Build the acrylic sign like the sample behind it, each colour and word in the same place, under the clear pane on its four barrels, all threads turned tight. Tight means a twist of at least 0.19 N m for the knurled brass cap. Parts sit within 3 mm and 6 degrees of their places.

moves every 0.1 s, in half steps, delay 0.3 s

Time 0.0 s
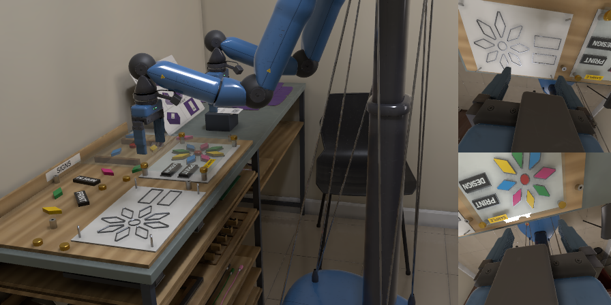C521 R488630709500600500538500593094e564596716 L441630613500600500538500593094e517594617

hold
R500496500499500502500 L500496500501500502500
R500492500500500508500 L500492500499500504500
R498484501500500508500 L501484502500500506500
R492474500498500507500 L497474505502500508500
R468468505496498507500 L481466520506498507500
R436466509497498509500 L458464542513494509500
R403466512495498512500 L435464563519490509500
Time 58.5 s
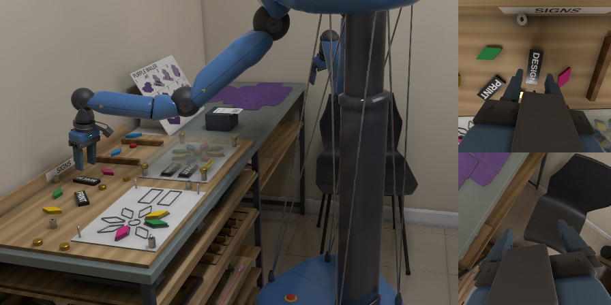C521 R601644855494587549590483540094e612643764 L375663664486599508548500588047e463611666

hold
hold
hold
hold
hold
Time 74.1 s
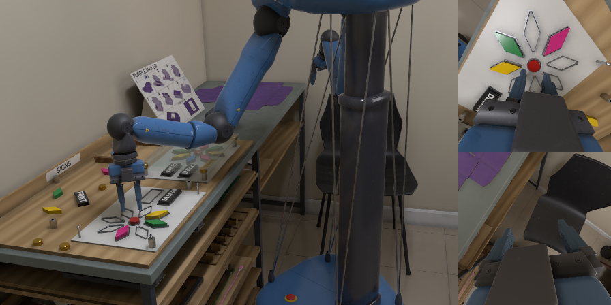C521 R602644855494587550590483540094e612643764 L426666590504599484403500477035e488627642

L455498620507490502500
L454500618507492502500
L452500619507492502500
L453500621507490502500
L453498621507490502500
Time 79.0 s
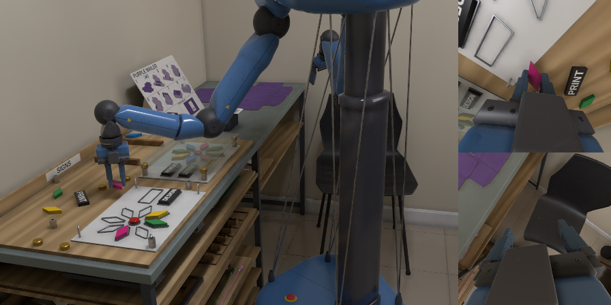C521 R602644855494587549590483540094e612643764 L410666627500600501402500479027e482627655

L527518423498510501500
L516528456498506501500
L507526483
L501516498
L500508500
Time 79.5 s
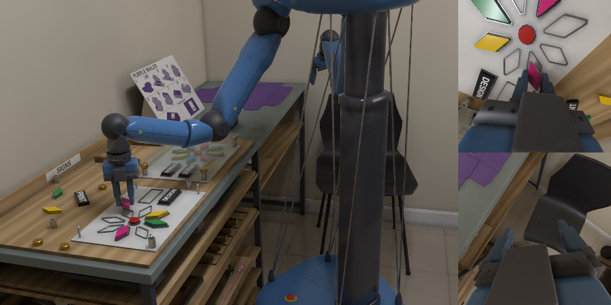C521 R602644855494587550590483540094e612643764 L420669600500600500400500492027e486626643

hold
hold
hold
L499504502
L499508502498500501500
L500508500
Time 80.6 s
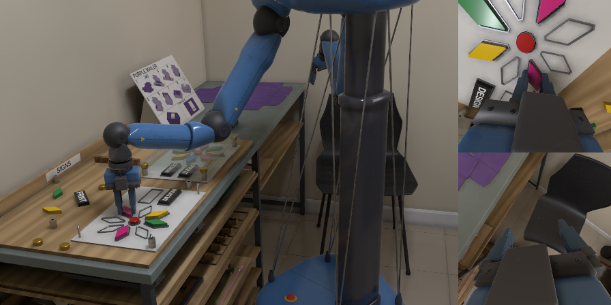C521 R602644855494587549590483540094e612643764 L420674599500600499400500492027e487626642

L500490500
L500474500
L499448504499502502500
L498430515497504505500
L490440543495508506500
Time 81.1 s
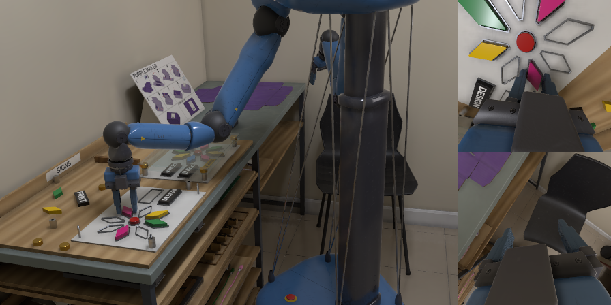C521 R601644855494587549590483540094e612643764 L420673599500600499400500492035e487626643

L482462572496512507506
L475482599495518506500
L470496617497522503500
L468500624497524503500
L470500622497524503500
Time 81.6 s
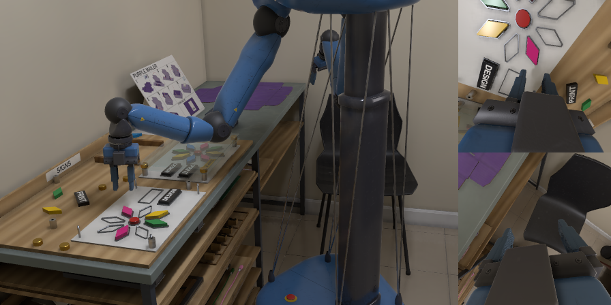C521 R602644855494587550590483540094e612643764 L418659611494600496400494500036e487628647

L470500624499522502500
L468500622498522501500
L468500622498524499500
L468500624498524499500
L470500624497522497500
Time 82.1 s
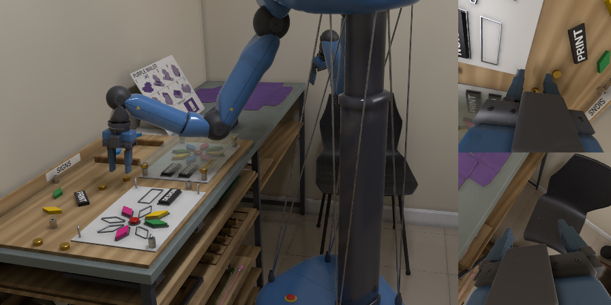C521 R602644855494587549590483540094e612643764 L408659645491599494403493522041e486631662

L470500622497522497500
L470498622498522499500
L470498624496524499500
L470498624496524501500
L468498622496522501500
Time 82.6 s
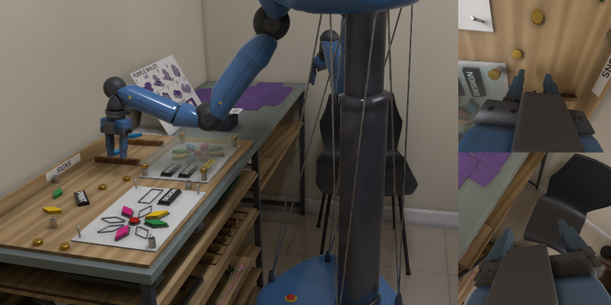C521 R602644855494587549590483540094e612643764 L399659679492599492410496543041e480628676

L470500622496522501500
L470500622494524502500
L472508609496522501500
L477518590498516501500
L486532558499510502500
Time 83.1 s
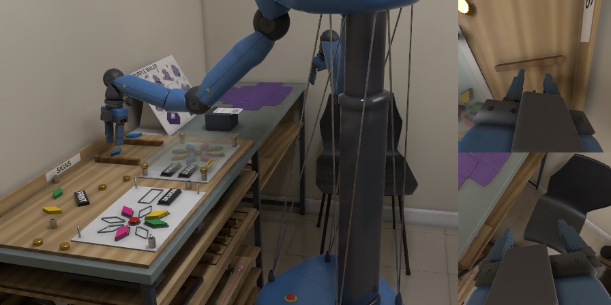C521 R602644855494587549590483540094e612643764 L390659713490599489422499562041e471618692

L493540527501506502500
L496532507
L498518501
hold
L499502498
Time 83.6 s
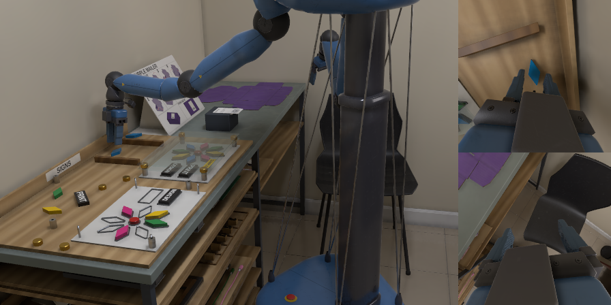C521 R602644855494587549590483540094e612643764 L386666730488599488429501571041e466606704

hold
hold
L502512499
L502526501
L502528501
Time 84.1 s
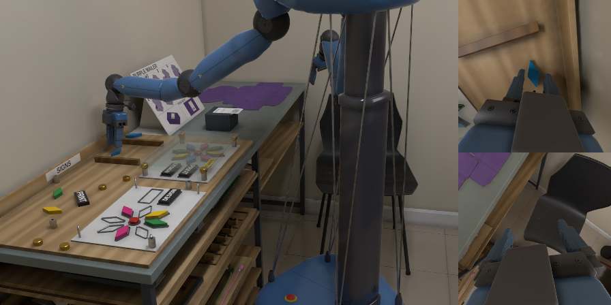C521 R602644855494587549590483540094e612643764 L386668730488599488429500571041e465606704

L500522500
L500516500
L500508500498500501480
hold
hold
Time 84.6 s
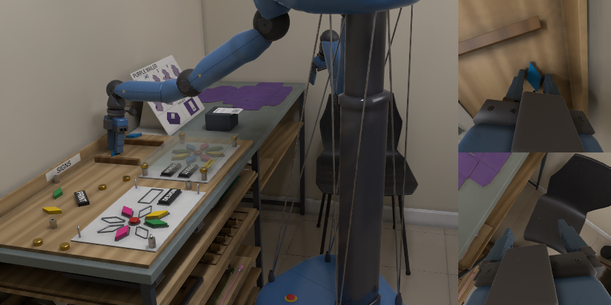C521 R602644855494587549590483540094e612643764 L386674730488599488429500571041e465605704

hold
hold
hold
hold
L500490500500500500493
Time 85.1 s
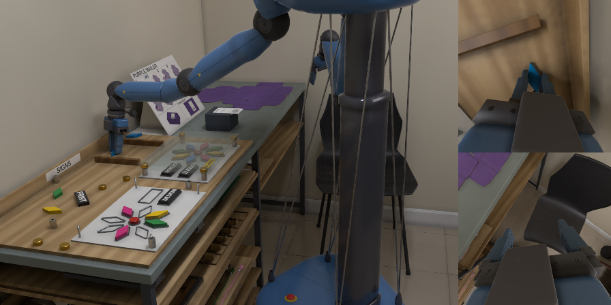C521 R602644855494587549590483540094e612643764 L386675731488598487429500571028e465604705

L501474498
L502446493500500500504
L506426484
L516432456500498500500
L526452425
L534476398
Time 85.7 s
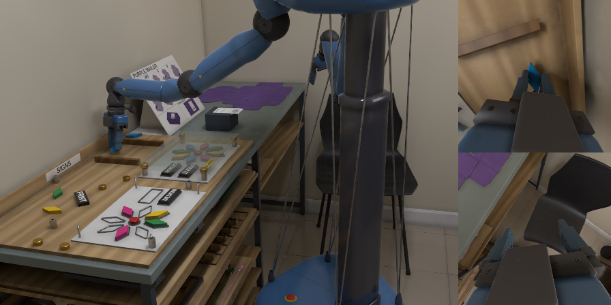C521 R601644855494587549590483540094e612643764 L386669730488598487429500571027e466607704

L539494380499498498500
L543502372499496498500
L544500374
L542500377498498501500
L542502377499498502500
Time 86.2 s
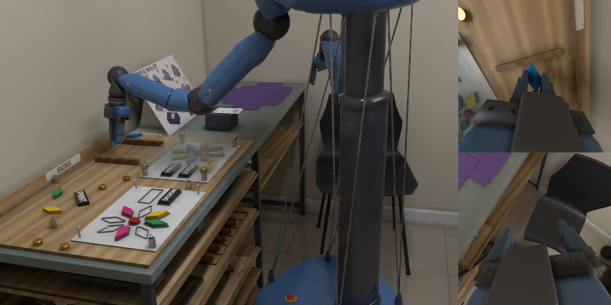C521 R602644855494587549590483540094e612643764 L394657709487598488429500570027e474621692

L544502374499498502500
L544500374499498502500
L542500375499498502500
L542502375
L542502377498498501500
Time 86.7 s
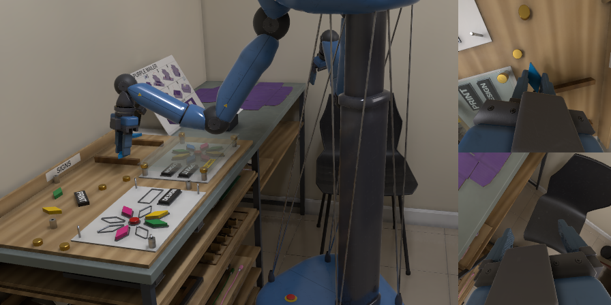C521 R602644855494587549590483540094e612643764 L406658675486598487427498569027e487632676

L542500377498496499500
L542500377
L540500375498498499500
L540502377499498498500
L541506379499498498500
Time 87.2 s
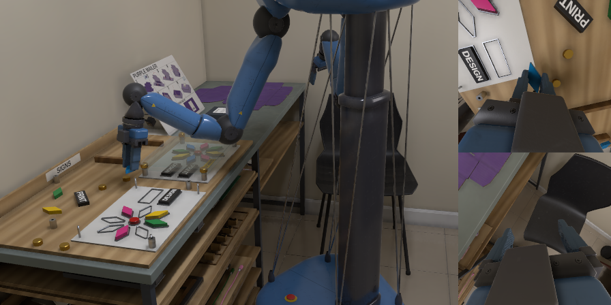C521 R602644855494587549590483540094e612643764 L418658641485598487426498567027e496637664

L538520389499498496500
L533538407501498496500
L521550439
L510554470
L503540491
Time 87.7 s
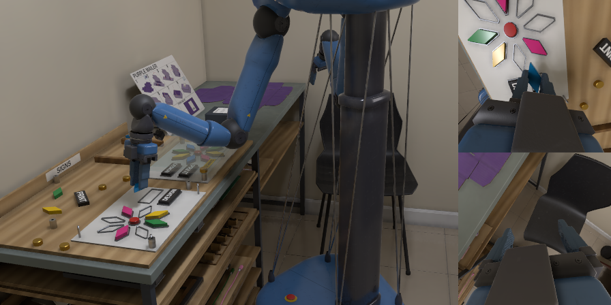C521 R602644855494587549590483540094e612643764 L430660608487598487425499566027e500636653

L499522498
hold
hold
hold
L501506502
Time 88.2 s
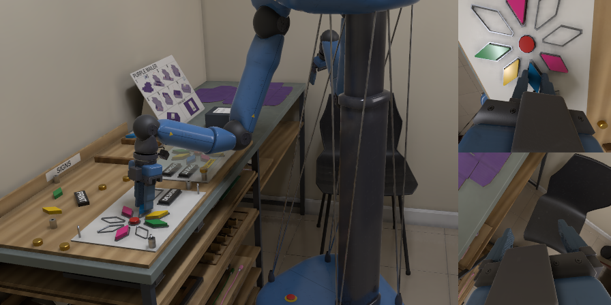C521 R602644855494587549590483540094e612643764 L433671599488598487424500566027e502637651

L501510502498500501500
L500510500
L500508500500500500510
L500504500500500500508
hold
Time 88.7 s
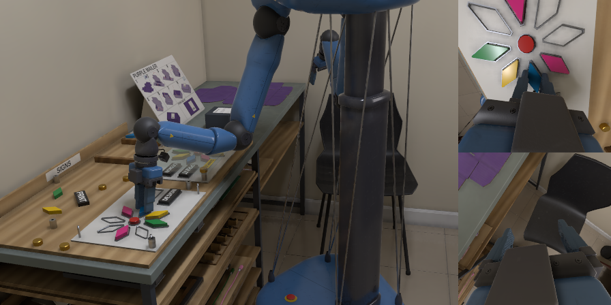C521 R602644855494587549590483540094e612643764 L433673599488598486424500566027e503637651

hold
hold
hold
hold
L500492500
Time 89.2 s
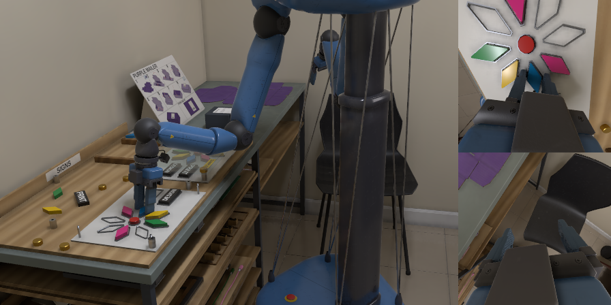C521 R602644855494587549590483540094e612643764 L433673599488598486424500565035e503637651

L499476502
L493446504
L486424510502502499500
L461424529502506499500
L437442546504510499506
L423470557504510499500
L421490557504510499500
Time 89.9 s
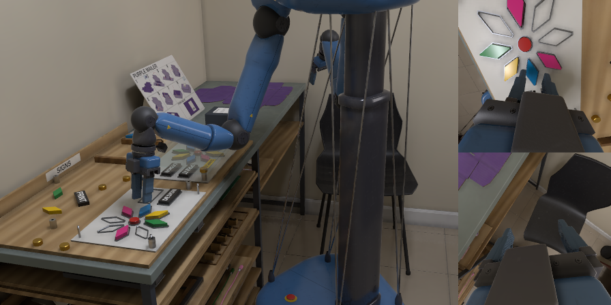C521 R602644855494587549590483540094e612643764 L431663600488598486425500566035e500635650

L446500541504508499500
L471500521
L490500507
L498498501
hold
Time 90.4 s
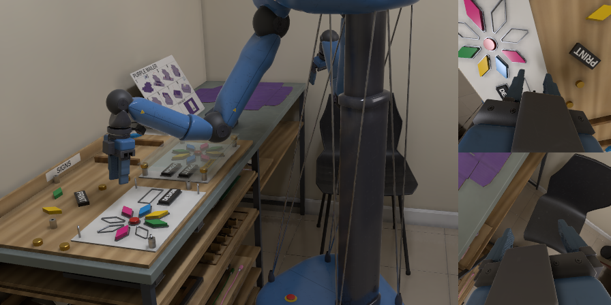C521 R601644855494587549590483540094e612643764 L413655613488599490431499572041e486629650

hold
hold
hold
hold
B500500496
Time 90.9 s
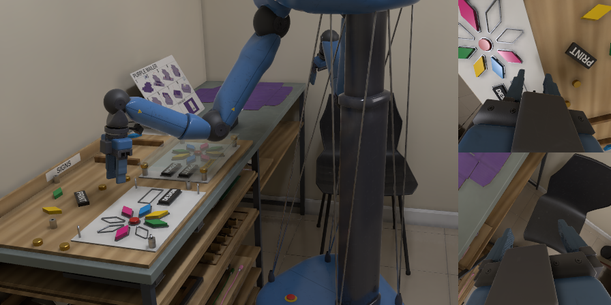C521 R602644855494587549590483540094e612643764 L412655614488599491431498572041e485628651

B498499482
B496497464
B494496450
B494496443
B494496442
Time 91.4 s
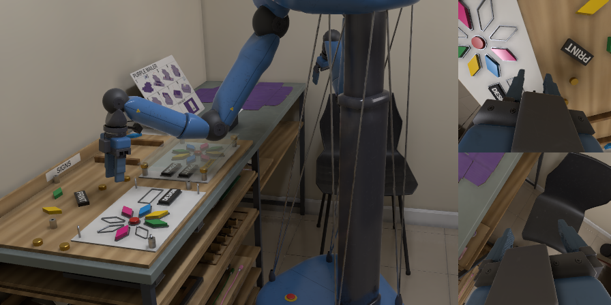C521 R608644854496587550591483537094e614643763 L409655620488599491434498575041e485628653

B494496448
B496497462
B498499480
B499500490
B499500481
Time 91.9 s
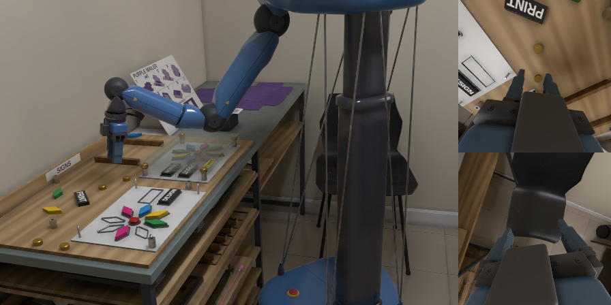C521 R644644846506587549597484518094e631643755 L402655657486599494450498587041e483628673

B499499463
B499498447
B498498442
B498498443
B499498451
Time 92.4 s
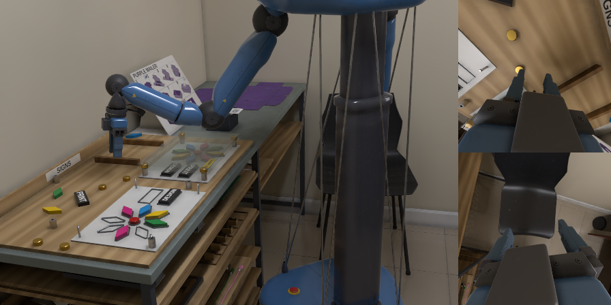C521 R659644839511587549598483508094e638643750 L400655675486599496459498591041e482628683

B499499466
B499500485
hold
hold
hold
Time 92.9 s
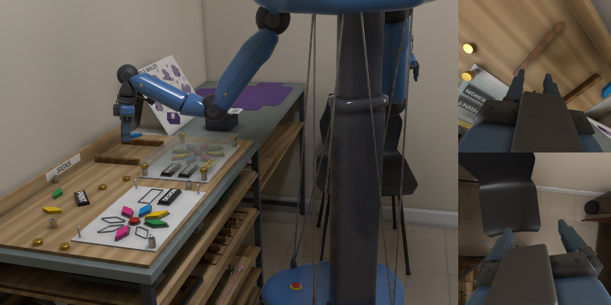C521 R686644824519587546598484491094e649643740 L402655709485599498476499597041e484628704

hold
L501498510
L499500523500504500500
L494500556501508498500
L492500590503512497500
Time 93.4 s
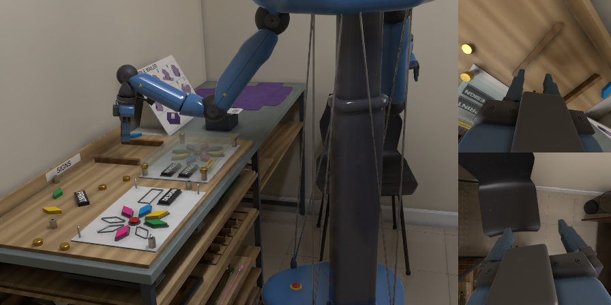C521 R686644824519587546598483491094e650643740 L401655709485599498476498597041e484628704

L490498614505514496500
L492500626505516496500
L491498630506516498500
L491498630506516498500
L488500629506516498500
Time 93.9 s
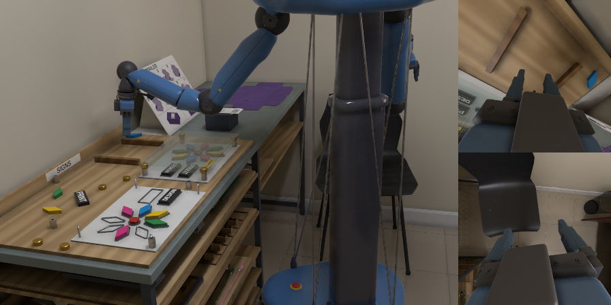C521 R686644824519587546598483491094e650643740 L399655731487599502485496599041e480625711

L490504628508516498500
L491518617506516498500
L492534598506514498500
L494546564504508499500
L497550530502504499500
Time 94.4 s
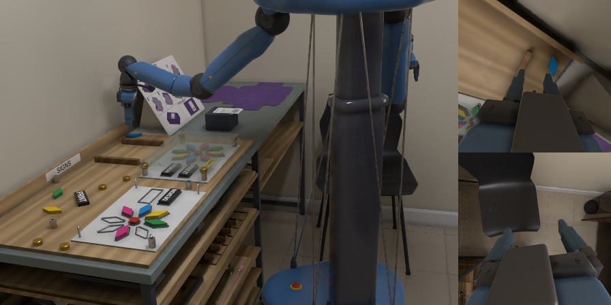C521 R686644824519587546598483491094e650643740 L396656766491599508501492600041e474614727

L497538509
L498522501502500501500
hold
hold
hold
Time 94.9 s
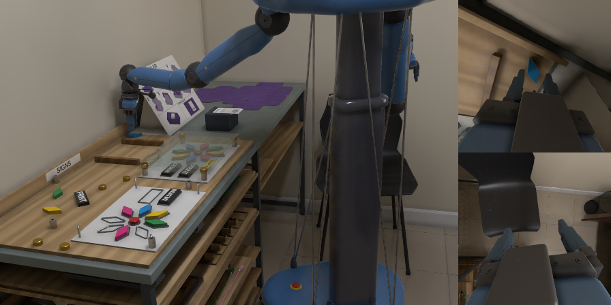C521 R686644824519587546598483491094e650643740 L395667779492599511506490599041e470605735

hold
L500514500
L500526500
L501528502
L501522502
L501516502
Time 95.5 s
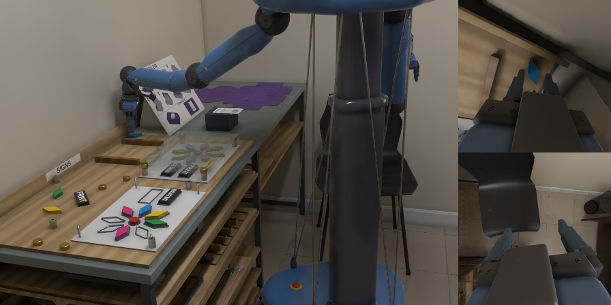C521 R686644824519587546598483491094e650643740 L395669779492599511506489599041e470606735

L500508500
L500502500
hold
L500500500500500500480
hold
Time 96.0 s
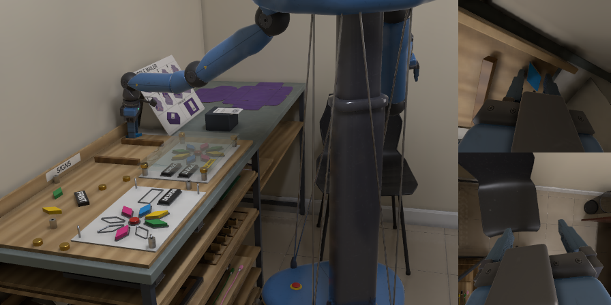C521 R686644824519587546598483491094e650643740 L395675779492599511506489599041e469605735

hold
hold
hold
hold
L500496500
L500490500500500500492
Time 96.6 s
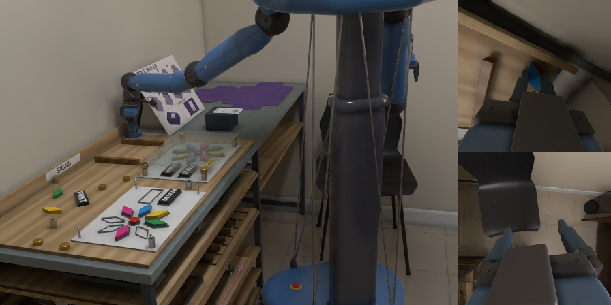C521 R686644824519587546598483491094e650643740 L395675779492599511506489599028e469604735

L501478498
L504460493500496500500
L509448474500488500500
L519444446498478499500
L530446424497468497500
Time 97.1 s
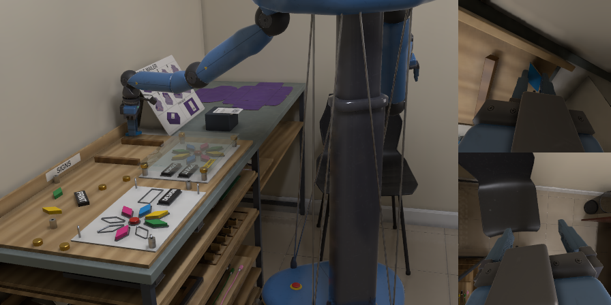C521 R686644824519587546598483491094e650643740 L395671779492599511506489599028e470605735

L534448417499462496500
L529456429499468496500
L518472455499480498500
L508486479498490499500
hold
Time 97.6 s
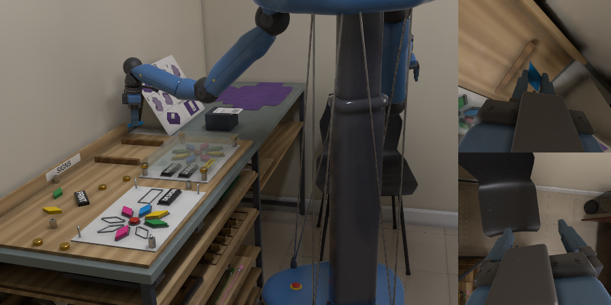C521 R686644824519587546598483491094e650643740 L402657762490599508480490597028e477618727

hold
L500500500
hold
B497502503
B490507510
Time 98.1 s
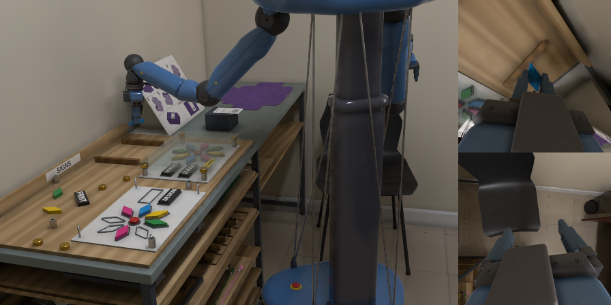C521 R686644824519587546598483491094e650643740 L404654758491599506474491596028e479620724

B481514520
L496502493502500499500 B472520529
L495502489 B465524535
B462525537
B463524537
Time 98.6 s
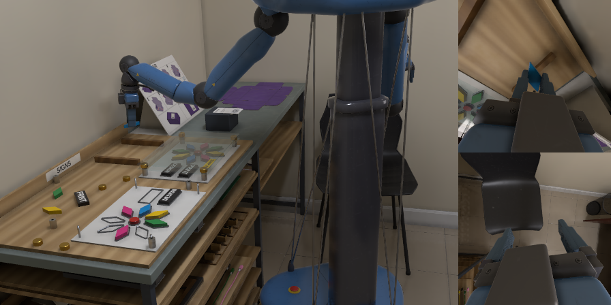C521 R678645823517587546599484495094e646643737 L399654745490599505470492595028e476620716

B468521533
B475517526
B484511517
B494505508
B497505506
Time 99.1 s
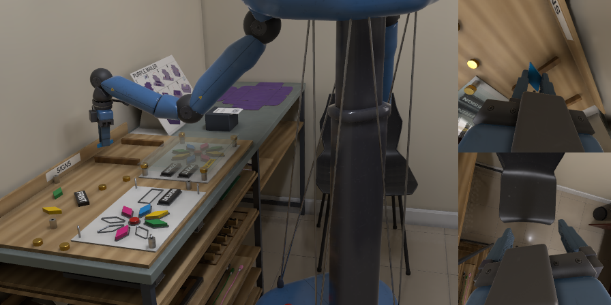C521 R651643809511586549598483508094e631643722 L385654694490599506457491590028e466620678

L502498508 B492511511
B485520520
B479528527
B475533532
B473535534
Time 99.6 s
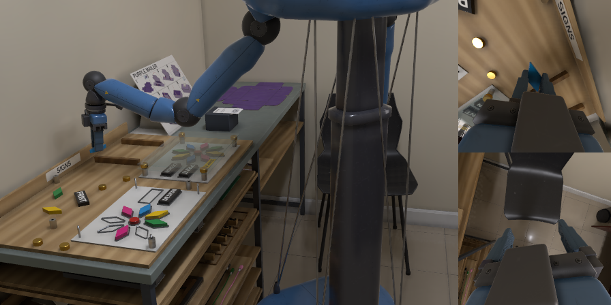C521 R642645808508587548598484513094e626643717 L382653682489599504453492588028e463620665

B474533533
B477529530
B482524525
B487517518
B493509510
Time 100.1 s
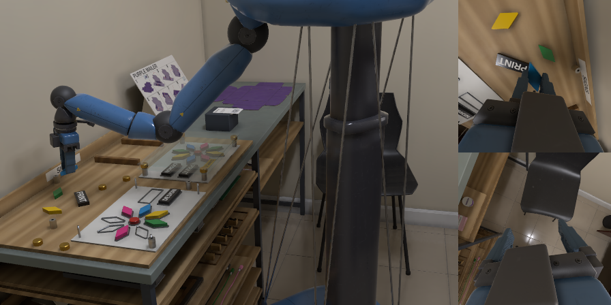C521 R612643792503587550595483524094e609643702 L369654634489599504443491581028e452620632

hold
hold
hold
hold
hold
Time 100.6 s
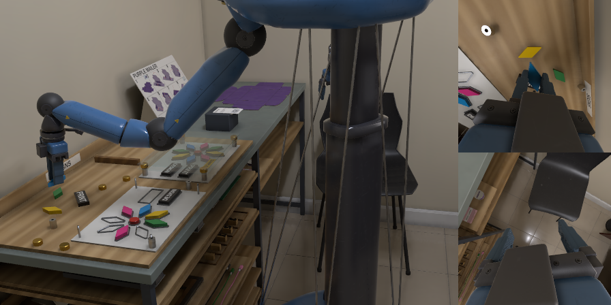C521 R602643786500587550594483529094e601643695 L367654618489599503439491579028e449620615

hold
L506500492501496502500 B500500500
L521498487499492504500
L549498469500482508500
L574500447500470515500
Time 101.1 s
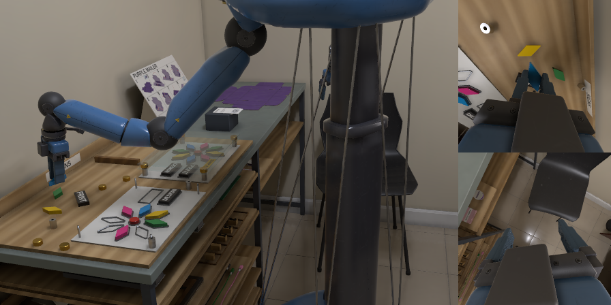C521 R602644787500587550594483529094e601643695 L367654618489599503439491579028e450620616

L591500429501462518500
L601500420501458518500
L606500420501456516500
L604500423500456515500
L604500421502456512500
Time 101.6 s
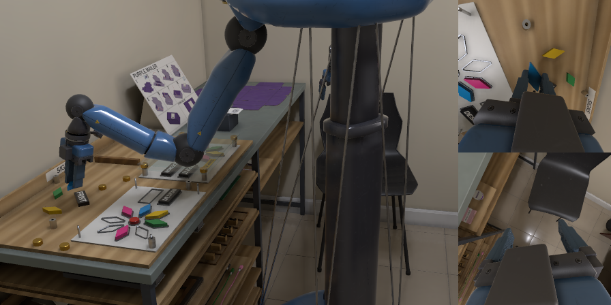C521 R603644787500587550594483529094e601643695 L385654606476597499423481561028e466633612

L604502421500456508500
L605508418500456506500
L603518419501458504500
L595538428503460497500
L582556438503466491500
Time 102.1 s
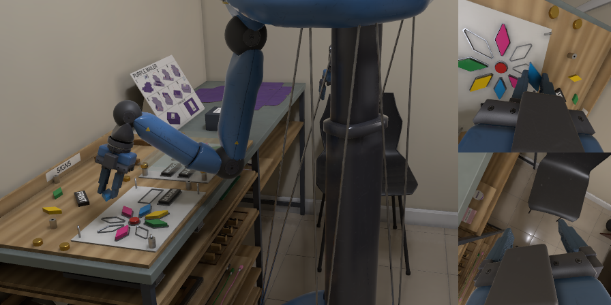C521 R603644787500587550594483529094e601643695 L414654585467593488408470525028e495643610

L552566459507478483500
L527564479512488478500
L510544491514494477500
L501524496513498480500
L500510500507500488500
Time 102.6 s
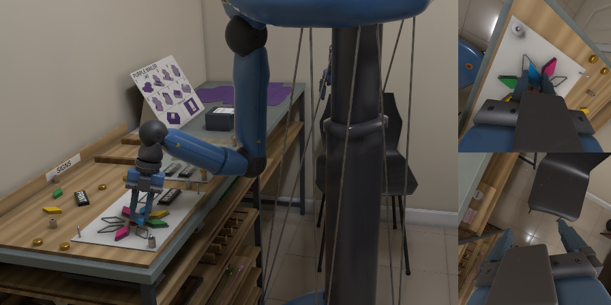C521 R603644787500587550594483529094e601643695 L435667569478596484403477496028e511645614

hold
hold
L500498500
hold
L498504499499500502500
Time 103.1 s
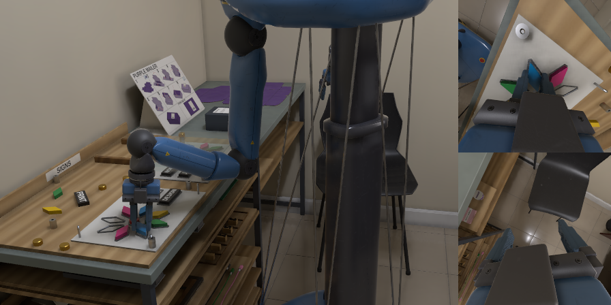C521 R603644787500587550594483529094e601643695 L436672569490599491401489493028e505645611

L499510498
L499510498499500502500
L500506500
L500504500
hold
